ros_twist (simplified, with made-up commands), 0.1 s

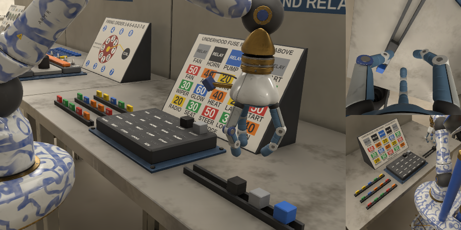R 435 -374 982, -1 1 -100, 100 1 -1, 49, tips 0 -32 146, 28 16 146, -28 16 146. Base. Camera -113 -846 1258, 58 76 -29, 80 -60 3

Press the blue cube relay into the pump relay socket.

twist: {linear: {x: -0.062, y: -0.221, z: -0.005}, angular: {x: 0.00, y: 0.00, z: 0.00}}
gripper: {position: 0.049}
thumb: {thumb_x: 0.000, thumb_y: 0.000, thumb_z: 0.000}
index: {index_x: 0.000, index_y: 0.000, index_z: 0.000}
middle: {middle_x: 0.000, middle_y: 0.000, middle_z: 0.000}
cmd_vel: {linear: {x: 0.000, y: 0.000}, angular: {z: 0.00}}
